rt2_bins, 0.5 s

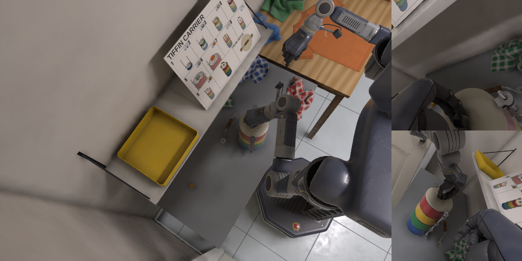R 376 -282 372, 3 13 -99, 25 96 14, 24, tips 15 20 124, 15 74 125, 6 44 74, -10 40 66, -22 39 60. L 391 -7 252, -2 5 -100, -88 -48 0, 13, tips 14 -31 124, 24 -60 125, 6 -58 125, -10 -43 56, -22 -42 51. Base. Camera 207 446 1484, 29 -21 -93, -82 -55 -13

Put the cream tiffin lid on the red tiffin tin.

0 128 128 128 128 128 128 189 128 128 128 128 128 128 128 128 128 128 128 128 128 128 128 128 128 124 128 128 128 255 129 127 128 128 128 128 128 129 127 128 128 128 128 128 128 128 128 128
